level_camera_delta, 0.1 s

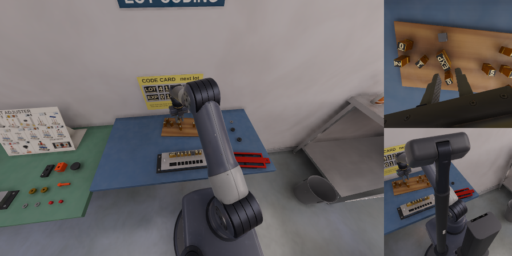R -83 634 592, 0 100 -1, 93 1 37, 30. Base. Head -6 50. Camera 713, 0 77 64, 100 0 0

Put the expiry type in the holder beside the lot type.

R490502517501482500500 B500500500
